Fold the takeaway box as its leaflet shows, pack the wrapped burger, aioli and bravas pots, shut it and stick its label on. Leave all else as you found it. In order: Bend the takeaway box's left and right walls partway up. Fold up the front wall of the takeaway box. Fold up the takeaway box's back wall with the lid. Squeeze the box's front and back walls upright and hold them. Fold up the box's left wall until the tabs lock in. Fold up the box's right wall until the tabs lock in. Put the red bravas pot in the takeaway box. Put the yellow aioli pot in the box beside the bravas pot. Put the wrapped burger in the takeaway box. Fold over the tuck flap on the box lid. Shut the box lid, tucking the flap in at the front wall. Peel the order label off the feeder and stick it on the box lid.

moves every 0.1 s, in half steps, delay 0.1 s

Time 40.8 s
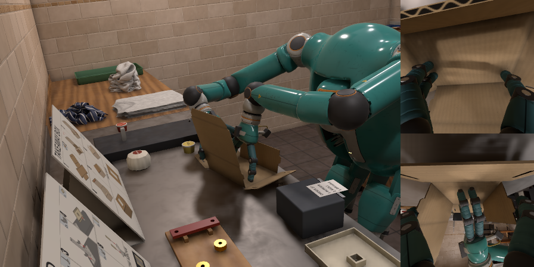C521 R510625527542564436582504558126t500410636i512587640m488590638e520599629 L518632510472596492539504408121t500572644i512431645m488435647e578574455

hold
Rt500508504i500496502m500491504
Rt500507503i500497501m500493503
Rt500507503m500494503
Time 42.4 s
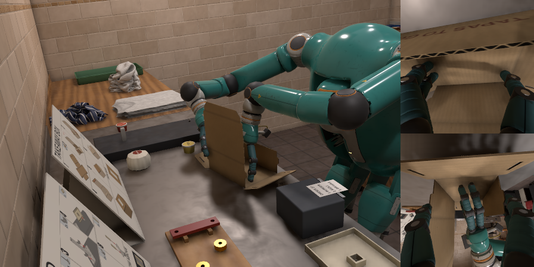C521 R508621529543564436583500556126t500425646i512574647m488574647e519597630 L518632510472596492539503408121t500571644i512431645m488436647e578573455

R494504497m500499500
R492504495 L502530496
R494504495 L502506496
L502476498
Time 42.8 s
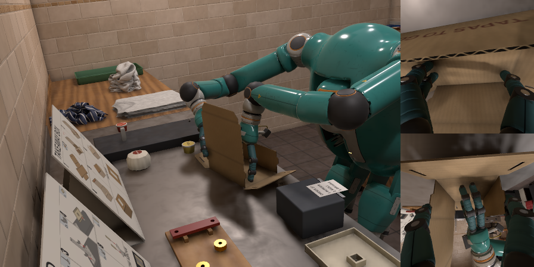C521 R508621528543564436583500556126t500425645i512575647m488574646e519597629 L518632510473596491539503408120t500570645i512431645m488436647e578573455

Ri500499500m500499501 L502442500t500493501i500507502m500501500
L504420496504500502500t500501499i500499500m500498499
L520418484512496505500t500503499i500498499
Rm500498501 L528436477515494508500
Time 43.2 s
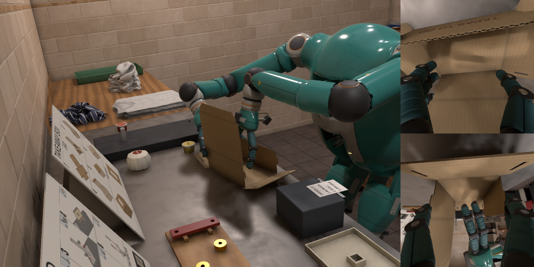C521 R507621528543564436583500556126t500425645i512574646m488575646e519597629 L519619509472596493539505408113t500565646i512435647m488436647e578568453

L518470484m500499500
L504496496504500500500
hold
hold
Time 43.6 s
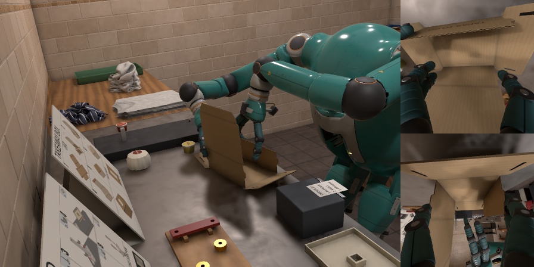C521 R508621528543564436583500556126t500425645i512574646m488574647e519597629 L522613507469595499540512409116t500567645i512434646m488434646e584565447

hold
R500502500m500498500 L487528513490502495500
L478548520485504492500
R500504502 L498510504498500498500
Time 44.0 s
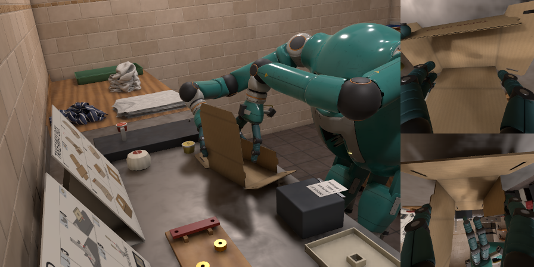C521 R508621528543564436583500556126t500425645i512574646m488574647e519597629 L521616508471596495539507408116t500567645i512434646m488434646e582565449

L531458473517494508500
L558464439525492514500
L570504420523492512500
L563520426519494508500
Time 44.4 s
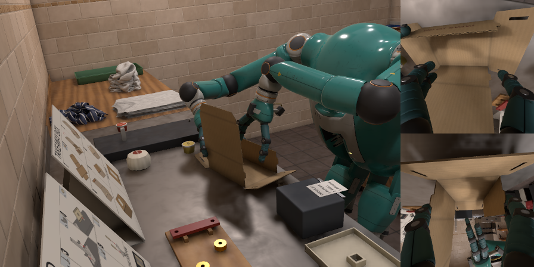C521 R508621528543564436583500556126t500425645i512574646m488573646e519597629 L528612501465594504542519411116t500567645i512434646m488434646e589566442

L552520441515494508500
L538528457512496505500
Rm500500501 L527538470510496505500
L515544485508498503500
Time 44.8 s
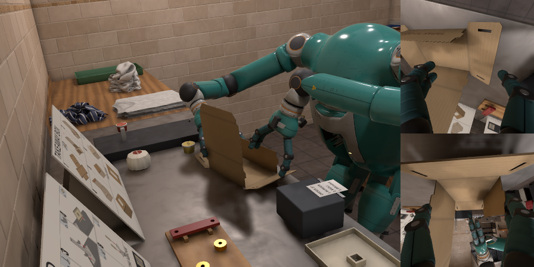C521 R508621528543564436583500556126t500425645i512574646m488573646e519597629 L538617489460591512544531416116t500567645i512434646m488434646e611569429

Ri500499501 L504542498506498503500
L493532513
L484516525
L479494532
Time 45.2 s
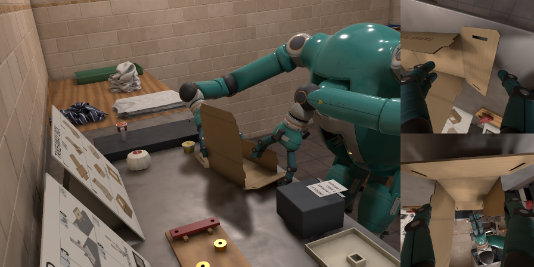C521 R508621528543564436583500556126t500425645i512575647m488575647e519597629 L539625490458590515545534417116t500567645i512434646m488434646e616574428

Rm500497501 L479478532e460490516
L479470530
Ri500498500 L479470528
L481476530
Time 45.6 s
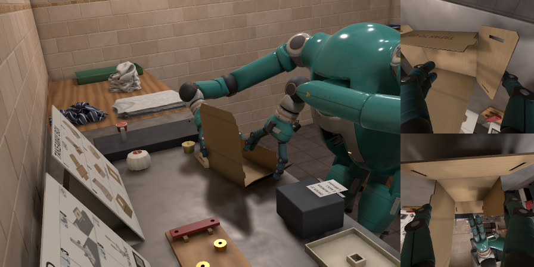C521 R508621528543564437583500556126t500425645i512574647m488574647e519596629 L534620496458590514545534417117t500568645i512434646m488434646e608573431

Ri500499500 L479480530
Rm500499500 L481486528
L484494525
L486498519
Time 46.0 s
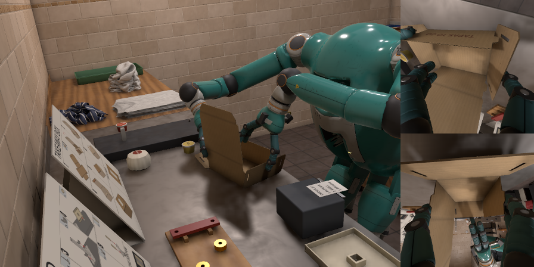C521 R508621528543564436583500556126t500425645i512573647m488573647e519596629 L530616502459590515545534417117t500568645i512434646m488434646e600572435

L490500515t500498501
L493500511
Ri500500501 L493500507
Rt500502501i500501500 L495500506t500495501
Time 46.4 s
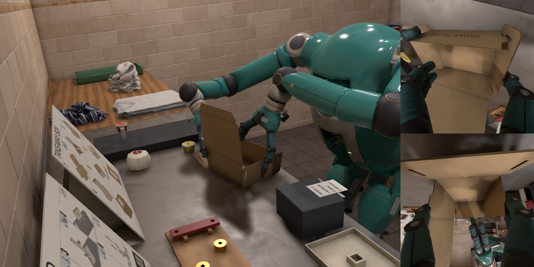C521 R507621528543564436583500556126t500424645i512574647m488573647e519596629 L528616505459590514545534417120t500570645i512434646m488434646e597573437

hold
Lt500493502
Rt500503502 Lt500493502
Lt500492502
Rt500504502m500499500 L500502500t500492502
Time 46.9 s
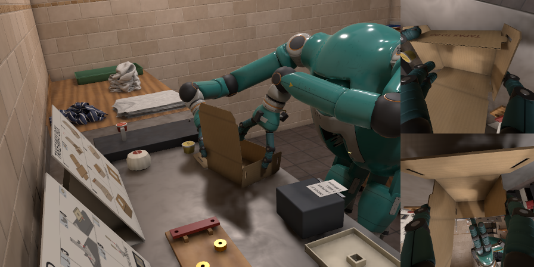C521 R507621528543564436583500556126t500423645i512574647m488573647e519597629 L528616506459590514545534417119t500570645i512434646m488434646e596573438

Rm500501500 L500504498
R506502499t500505501m500501500 Lt500492502
L498504502t500492502
hold
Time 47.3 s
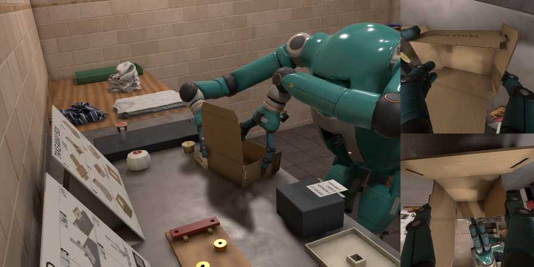C521 R508621529543564436583500555126t500426646i512574647m488575646e520597630 L528616505459590514545534417117t500567645i512434646m488434646e596573438

R504500498m500499500
L498502504
Rt500501501 L495502506
Ri500499500 L495502508t500496501
